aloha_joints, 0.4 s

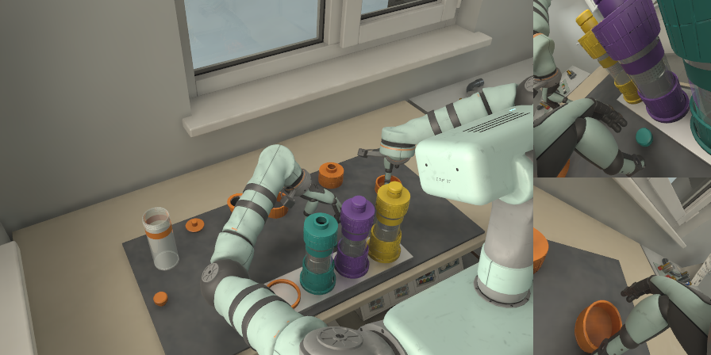R joints 110 61 -114 103 -138 88 -85, 559 -271 63, -1 0 -100, 65 -76 0, 81, tips 12 -8 104, 18 86 105, 3 87 106. L joints 72 26 -42 78 128 -107 -9, 481 -9 77, -16 4 -99, 24 97 0, 46, tips 13 -10 104, 17 -68 106, 4 -69 105. Torso joints 221. Base. Camera -157 447 886, 68 -34 -65, -46 -89 -3
[1.257, 0.449, -0.739, 1.356, 2.240, -1.867, -0.150, 0.57, 0.013, -0.010, 0.104, 0.017, -0.068, 0.106, 0.004, -0.069, 0.105, 1.926, 1.063, -1.990, 1.802, -2.406, 1.530, -1.485, 1.00, 0.012, -0.008, 0.104, 0.018, 0.086, 0.105, 0.003, 0.087, 0.106, 0.221, 0.000, 0.000, 0.000]

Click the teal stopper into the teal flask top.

[1.182, 0.411, -0.736, 1.456, 2.124, -1.842, -0.296, 0.57, 0.013, -0.010, 0.104, 0.017, -0.068, 0.106, 0.004, -0.069, 0.105, 1.925, 1.064, -1.988, 1.805, -2.409, 1.529, -1.477, 1.00, 0.012, -0.008, 0.104, 0.018, 0.086, 0.106, 0.003, 0.087, 0.106, 0.221, 0.000, 0.000, 0.000]
